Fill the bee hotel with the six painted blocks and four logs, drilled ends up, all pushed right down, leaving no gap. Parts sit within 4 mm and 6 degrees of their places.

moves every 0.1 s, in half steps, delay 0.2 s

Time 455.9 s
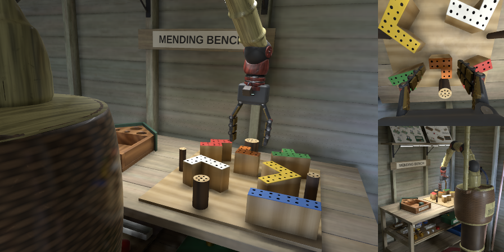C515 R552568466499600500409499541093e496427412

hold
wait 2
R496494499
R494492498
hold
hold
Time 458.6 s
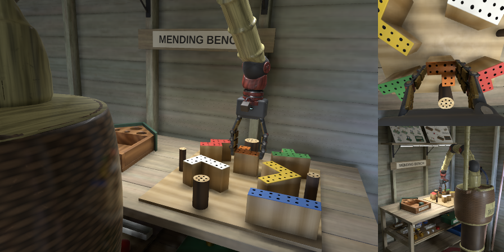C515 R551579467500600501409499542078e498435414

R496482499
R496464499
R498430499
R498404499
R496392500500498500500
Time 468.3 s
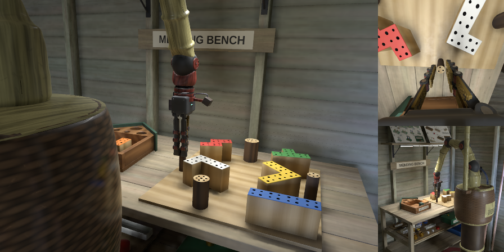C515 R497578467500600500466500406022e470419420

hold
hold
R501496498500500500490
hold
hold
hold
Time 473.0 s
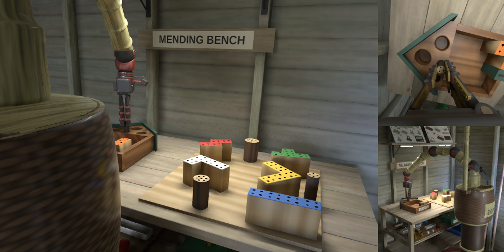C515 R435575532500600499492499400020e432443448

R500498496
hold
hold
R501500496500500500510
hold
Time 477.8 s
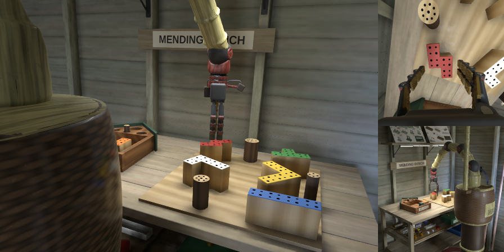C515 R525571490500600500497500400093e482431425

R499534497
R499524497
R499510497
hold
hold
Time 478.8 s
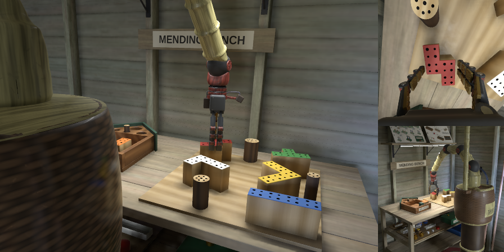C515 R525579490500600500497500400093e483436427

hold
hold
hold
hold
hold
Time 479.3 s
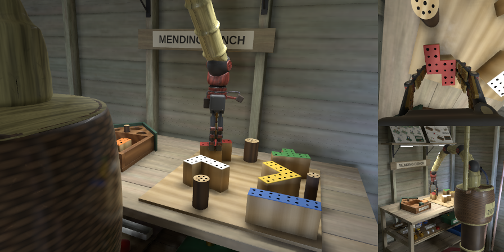C515 R525579490500600500497500400078e483436427

hold
hold
R499482497
R499464497
R502432501
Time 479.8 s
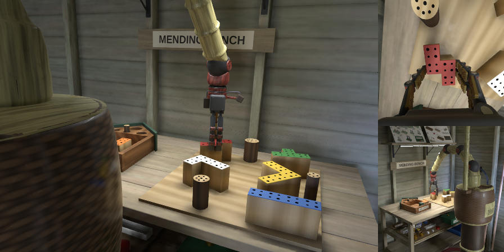C515 R525579490500600499497499400078e483436427

R499406497
R496392499
R488396498
R462424499500502500500
R434454501500506500500
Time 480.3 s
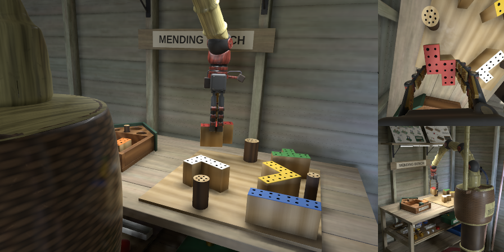C515 R524556490500600500497500400078e479420421

R403480503500508500500
R383490504499510502500
R371496502499512502500
R371496502500512500500
R372496500499510502500
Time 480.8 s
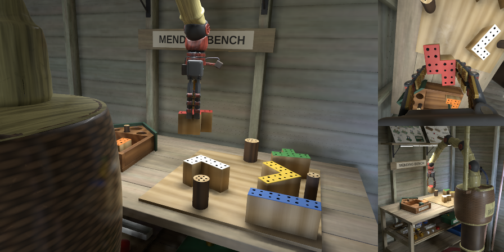C515 R499551491500600500489500401078e464410420

R375496499499510502500
R377496499499512502500
R376496501501512503500
R376496501501510503500
R377498499499510502500
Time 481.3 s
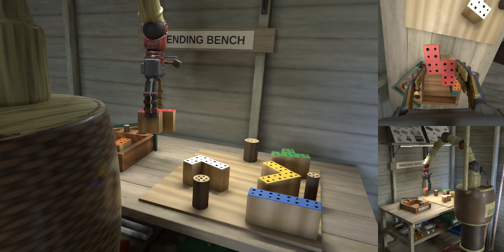C515 R464551491500600500478500402078e447405421

R374496500499512502500
R374496500499512502500
R376496501501510503500
R380496501501508503500
R397500501
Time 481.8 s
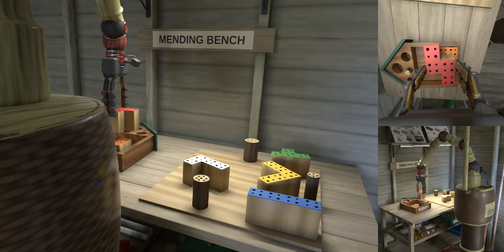C515 R430552491500600500468500405078e429404421

R418504502
R451510501
R479516499
R496510499
hold
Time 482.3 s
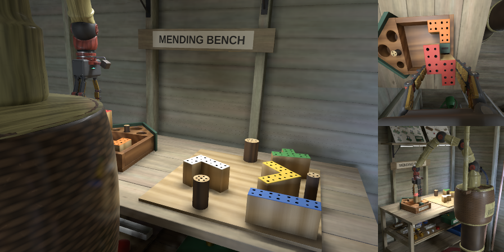C515 R411555491499600500466500406078e419406423

hold
hold
hold
hold
R503496497
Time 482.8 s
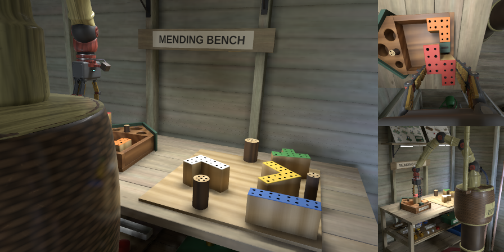C515 R411555492499600500466500406078e419406423

hold
hold
hold
R503500499
R504506501
R503512499
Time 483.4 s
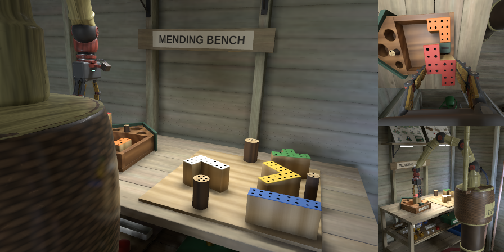C515 R411555492499600500466500406078e419407423

R501514496
R501514496
R501514496
R501518496
R500522496
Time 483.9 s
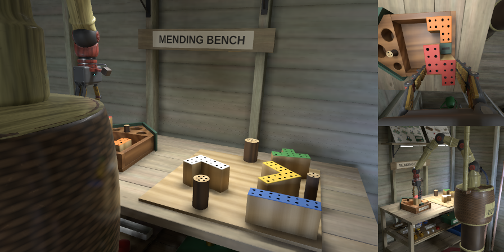C515 R412560492499600500466500406078e419410426

R501522496
R501524498
R501530498
R501536496
R501538496
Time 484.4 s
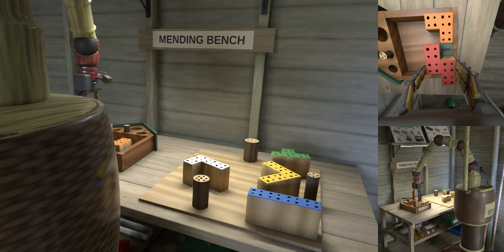C515 R411567492499600500466500406078e419415429

R501536498
R501526498
R500516496
hold
hold
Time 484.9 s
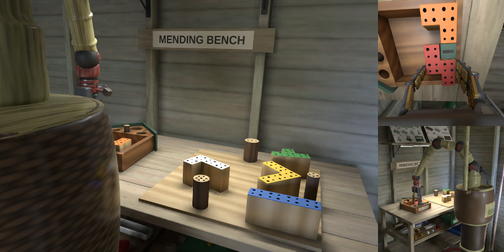C515 R411578492499600500466500406078e418422433

hold
R501498496500502500510
R501498496500502500508
hold
hold
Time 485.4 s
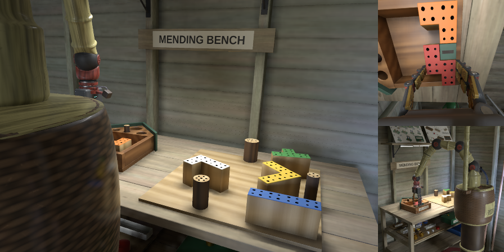C515 R411578492499600500466500406078e418422433

hold
hold
R501494498
R501482498
R503464497
R506440496
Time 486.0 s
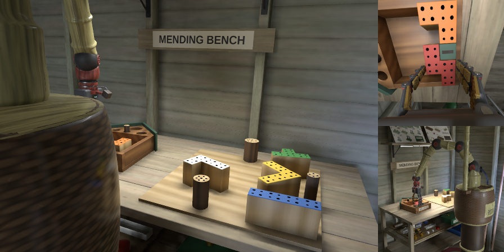C515 R411578492499600500466500406086e418421433

R512426490500500500466
R532438476
R556464457
R582484439
R598492430
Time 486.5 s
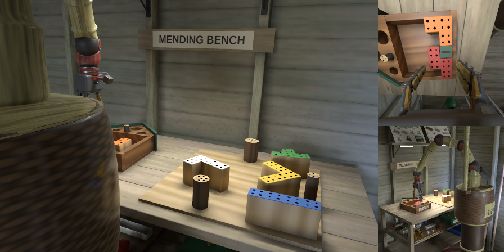C515 R416564489499600501466500406086e423410425

R605496424498502499500
R606498422
R604498421501502498500
R604498421
R606496422499502497500
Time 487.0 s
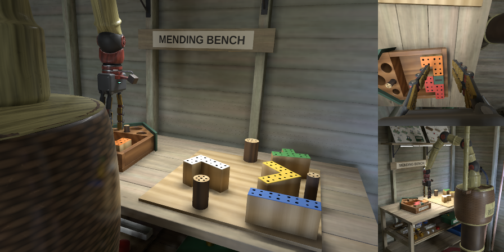C515 R443563470499600500465500406055e439403416

R607496422
R606498422498502499500
R606500422
R607498422499502497500
R606498422499502497500
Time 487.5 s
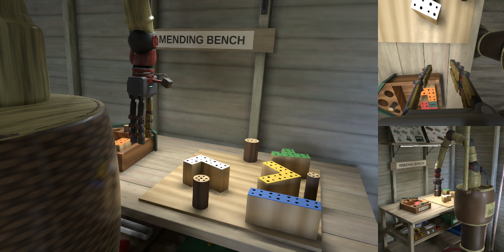C515 R471563450498600501464500407052e456400406

R606498422
R607498422
R607498422499502497500
R607498422
R607498422499502497500
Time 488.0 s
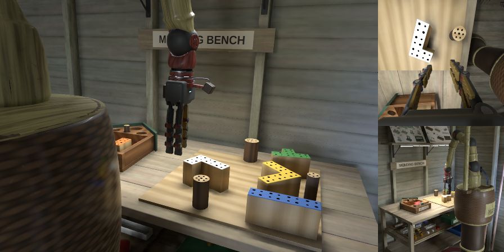C515 R500563430499600501463500407052e473400394

R605498424
R605498424499502497500
R607498424
R607504424
R602508427
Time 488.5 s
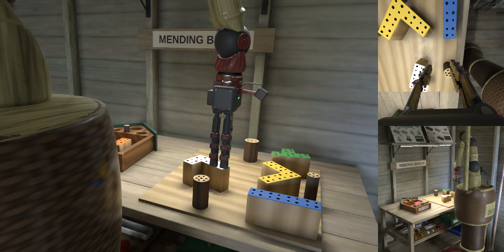C515 R529563409499600501461501408052e489403381

R590512435
R575514447
R551512461
R530506477
R512500490
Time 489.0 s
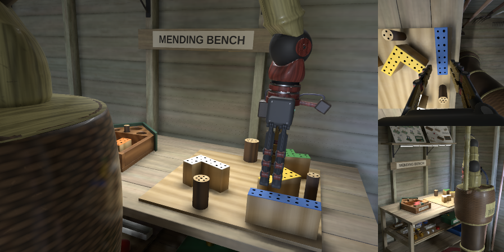C515 R553567393499600501461501408052e502410372

hold
hold
hold
hold
hold
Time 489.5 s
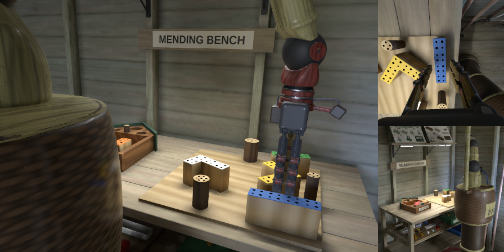C515 R556568391500600501461500408052e503410371

hold
R496496500
hold
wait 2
R498510499500502500500
R498524499
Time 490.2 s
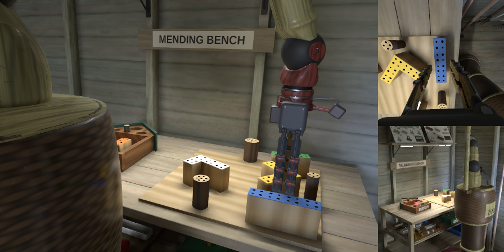C515 R556568391500600500461500408052e502410372

R498534499498500499500
R498538499
R497532501
R496524499
R496510499
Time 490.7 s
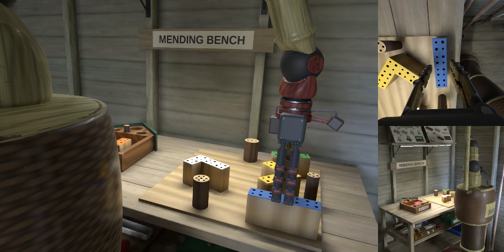C515 R556576391500600500461499408052e507417373

hold
hold
R496498499500500500476
hold
hold
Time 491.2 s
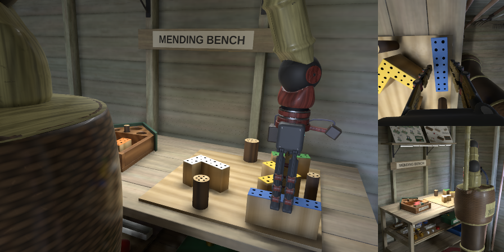C515 R556578391500600500461500408052e507418374

hold
hold
hold
hold
hold
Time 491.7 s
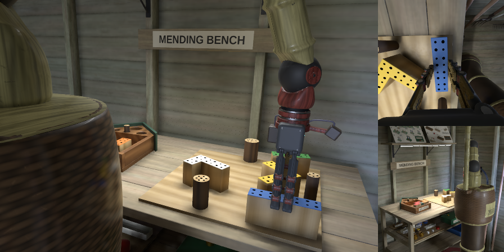C515 R556579391500600500461500408038e507419374

hold
hold
hold
hold
R498480499
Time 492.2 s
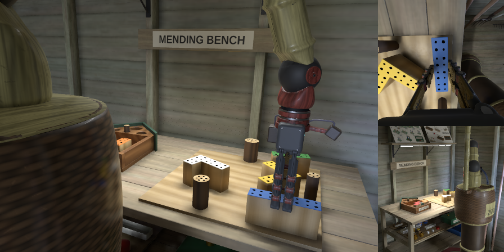C515 R556579391500600499460499408038e507419374

R498460499
R500428500
R498402499
R495390502500502500500
R486398508500504500500
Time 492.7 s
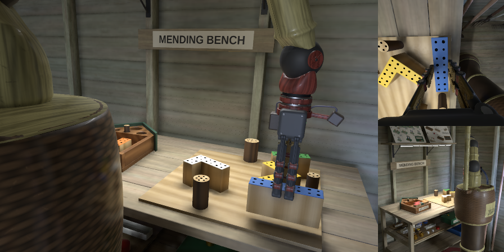C515 R556566391500600500460500408038e501409372

R467428526500510500500
R444458548500518500500
R421482569499524502500
R406492581499528502500
R399496582499532502500
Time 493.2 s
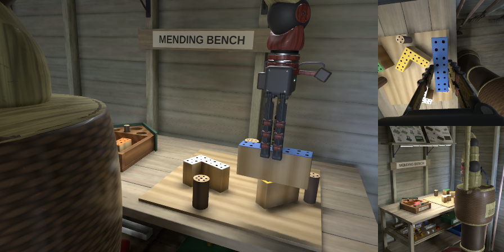C515 R545550401501600499449500414038e488397374

R397496582502532501500
R397496582502532501500
R397496582502532501500
R399496584501532503500
R398496586501532503500
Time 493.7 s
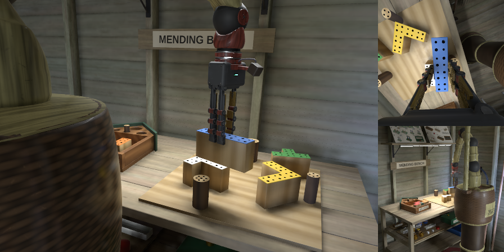C515 R518550423501600499426500433038e474394386

R398496586502532501500
R399496584504532501500
R399496584504532501500
R401498583501532503500
R401498585501532503500
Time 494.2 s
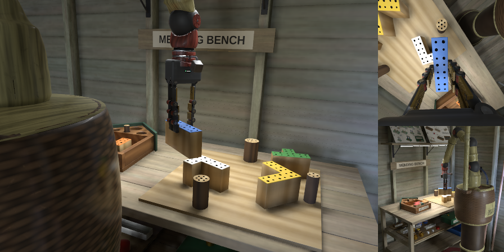C515 R491550446500600499409500458038e460394397

R402496586501532503500
R401496585502532501500
R401496585504532501500
R401498583503530503500
R403496584501530503500
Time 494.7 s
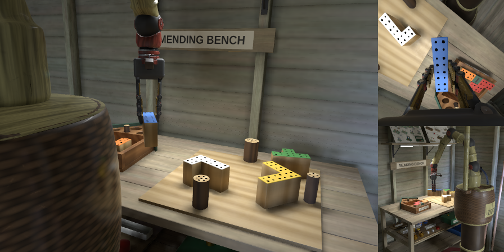C515 R463551469500600499401500486038e446397409

R402496586502532501500
R402496586502532501500
R401496583503532503500
R402496586503532503500
R403496584504530501500
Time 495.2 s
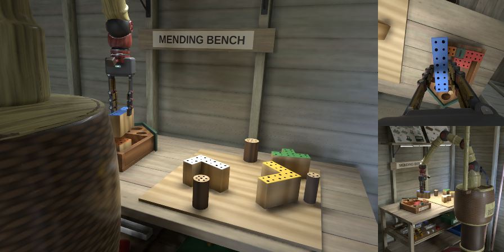C515 R436551492499600500401500515038e432404421

R406496582502526501500
R416500571502516501500
R434504557
R462510535
R484514513
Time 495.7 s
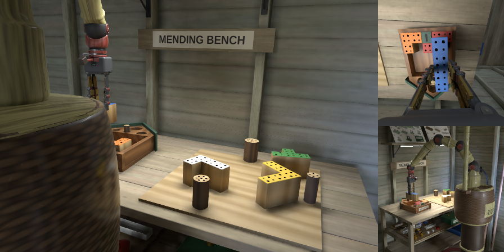C515 R412552512500600500406500533038e420414432

R497510501
hold
hold
hold
hold
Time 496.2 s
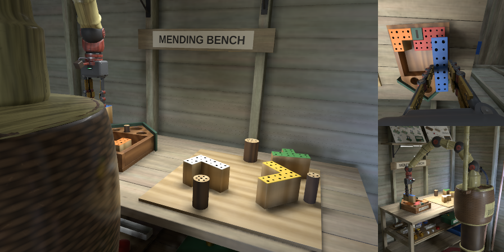C515 R410555514499600501406499533038e419416433

hold
R503494497
R504494495
hold
hold
